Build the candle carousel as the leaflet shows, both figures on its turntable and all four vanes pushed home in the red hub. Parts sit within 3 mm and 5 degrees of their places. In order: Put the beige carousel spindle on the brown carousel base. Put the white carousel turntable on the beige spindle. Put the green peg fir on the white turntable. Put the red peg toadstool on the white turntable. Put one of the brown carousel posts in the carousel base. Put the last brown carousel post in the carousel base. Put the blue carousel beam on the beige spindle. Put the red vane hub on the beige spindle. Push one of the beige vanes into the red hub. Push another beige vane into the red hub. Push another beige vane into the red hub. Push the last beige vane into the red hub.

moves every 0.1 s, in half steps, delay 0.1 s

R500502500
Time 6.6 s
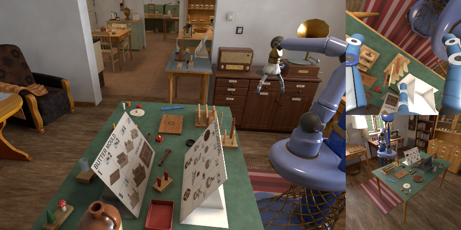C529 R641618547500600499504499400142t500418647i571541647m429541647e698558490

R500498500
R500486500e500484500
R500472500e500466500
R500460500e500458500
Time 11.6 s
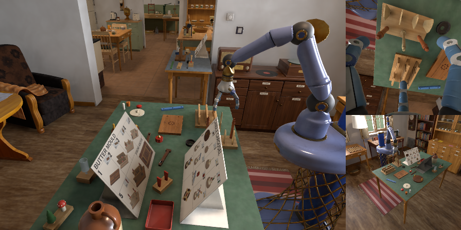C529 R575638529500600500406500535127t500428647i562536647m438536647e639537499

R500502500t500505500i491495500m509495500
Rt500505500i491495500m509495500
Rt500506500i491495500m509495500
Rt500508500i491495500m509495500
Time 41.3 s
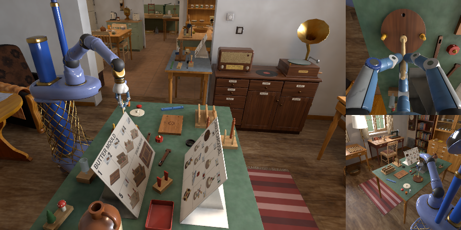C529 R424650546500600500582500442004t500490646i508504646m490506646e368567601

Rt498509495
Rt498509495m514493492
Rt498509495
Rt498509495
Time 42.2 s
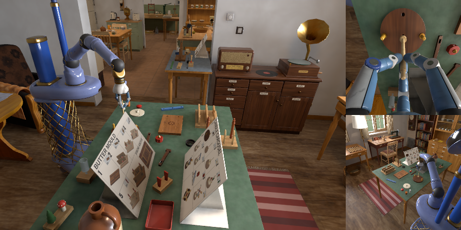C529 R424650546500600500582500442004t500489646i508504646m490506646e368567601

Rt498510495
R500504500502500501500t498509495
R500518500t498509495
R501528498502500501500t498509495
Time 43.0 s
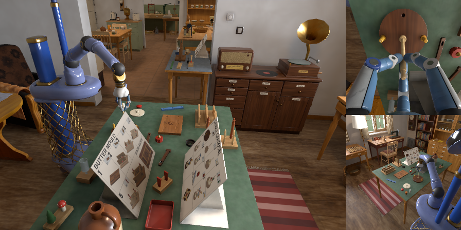C529 R424656546500600501582501442004t500490646i508504646m490506646e369570600

R500512500t498509496
R500514500t498509495m513493492
R500518500t498509495
R500520500t498509495
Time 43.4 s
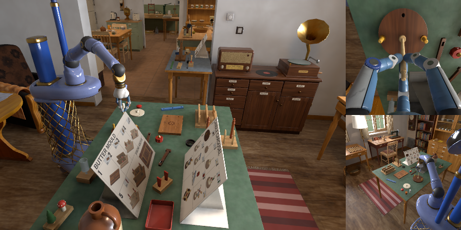C529 R424657546500600501582501442004t500490646i508504646m490505646e369570600

Rt498509496i487495493
Rt498510496i491497495m512488492
Rt500508496i492496495m510492494
Rt500499501i504503503m497500502
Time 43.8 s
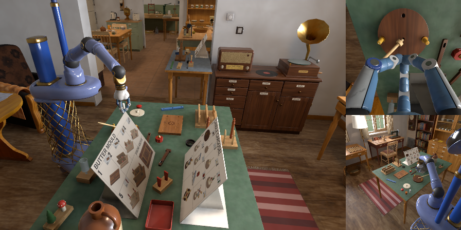C529 R424659546500600501582501442000t500491646i504501644m493505645e369571599

Rt500503501i500501503m501499502
Rm502498501
Rt500505500i498499501m504497500
Rt500504498i496497498m505497498
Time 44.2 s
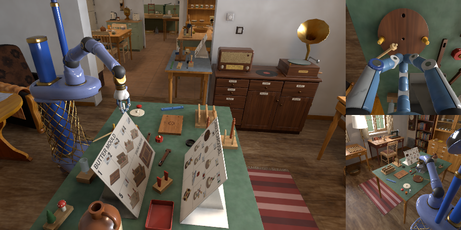C529 R424659546500600501582501442000t500492648i506504647m492505648e369571599

Rt500506497i494496496m507496496
Rt500506497
Ri494496497
R496502498502504501500t500505498i495497498m505497497
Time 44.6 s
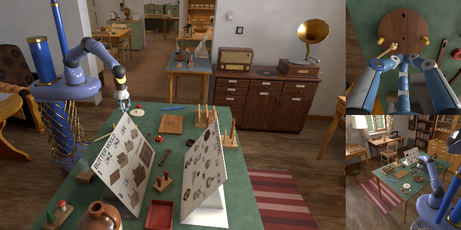C529 R424659546500600501582501442000t500492647i505503647m493504647e369571599

R489504494504516500500t500495499i504502499m497502499
R483508489509528500500t500484500i515508500m486508500
R477510483513540500500t500484499i520511500m482511500
R470514480516550499500t500484499m485509500
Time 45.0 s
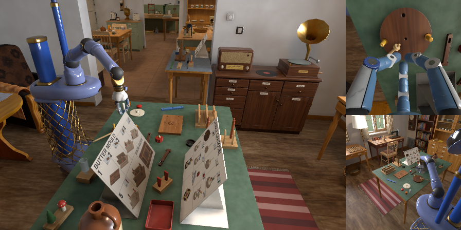C529 R422660545500600505575503433008t500486647i509506646m489506647e369572598

R466514478519554499500
R466516478518556500500t500495500
R466516478518556500500
R465516480519556499500
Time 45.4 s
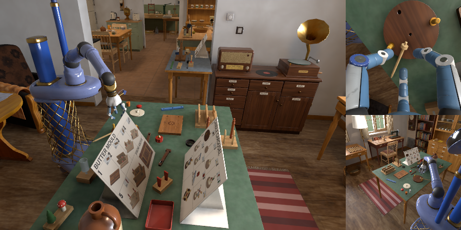C529 R415664540505598518537515408042t500471646i525515647m475515647e365577591

R465514477519556499500
R466514478518556500500
R465516480518556500500
R465516480518556500500
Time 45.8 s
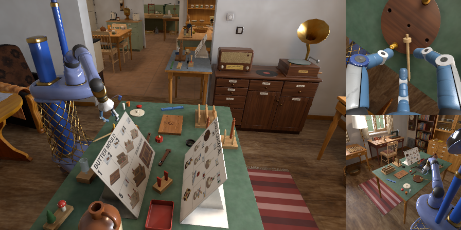C529 R408667536515595527496528404043t500470646i526515647m474515647e360580585

R464514479518556500500
R465514480517556498500
R465514480517556498500
R465514480518554500500
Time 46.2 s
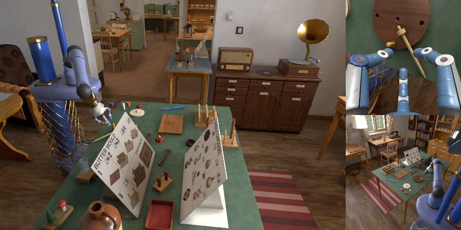C529 R400670531529591530457541420043t500470646i526515647m474515647e354580581

R467514481518552500500
R473512483513546500500
R477508488509534500500
R486506493507522499500
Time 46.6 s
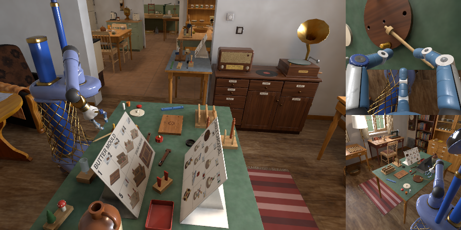C529 R394673527539587528431548446043t500470646i526515647m474515647e348580578

hold
R498502499500502500500
R500500500
hold
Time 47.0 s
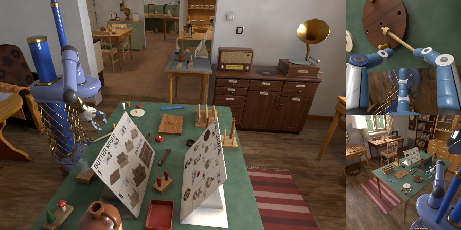C529 R393674527542587527428550452043t500470646i526515647m474515647e346579577

Rt500504502
Rt500505501
Rt500513495
Rt500513495
Rt500512495
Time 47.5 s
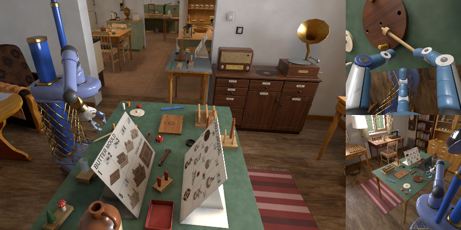C529 R393674527542587527428550452039t500477646i526515647m474515647e346579577

Rt500512494
Rt500511493
Rt500511493
Rt500510492
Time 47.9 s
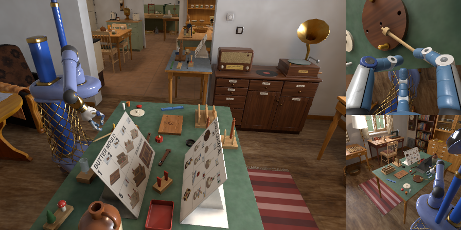C529 R393674527542587527428550452028t500494638i526515647m474515647e346579577

Rt500509493
Rt500508494
Rt500507495
Rt500508491
